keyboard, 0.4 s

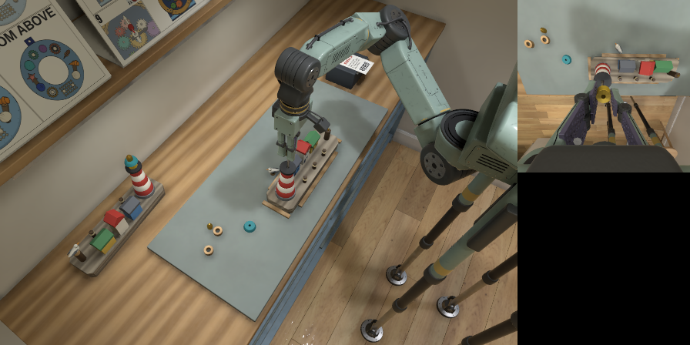R 73 729 584, 0 100 0, 54 0 84, 22. Base. Camera 977, 0 82 57, 100 1 0

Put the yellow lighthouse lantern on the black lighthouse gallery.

> f10 s3 x11
